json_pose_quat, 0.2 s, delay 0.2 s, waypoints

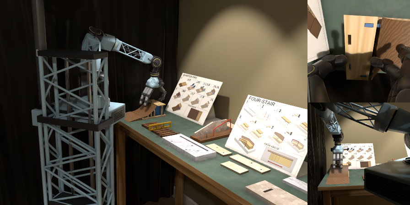R 773 -41 938, 1 -1 -100, -80 60 -2, 50, tips 0 -38 161, 30 95 177, 0 35 163, -30 96 176. Camera -1328 -897 1505, 90 37 -25, 38 -92 1
{"arm": {"position": [0.773, -0.041, 0.938], "rotation": [0.003, -0.449, 0.893, -0.010], "gripper": 0.050, "thumb": [0.000, -0.038, 0.161], "index": [0.030, 0.095, 0.177], "middle": [0.000, 0.035, 0.163], "ring": [-0.030, 0.096, 0.176]}}

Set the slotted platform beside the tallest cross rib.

{"arm": {"gripper": 0.051, "thumb": [0.000, -0.038, 0.162], "index": [0.030, 0.094, 0.177], "middle": [0.000, 0.037, 0.164]}}
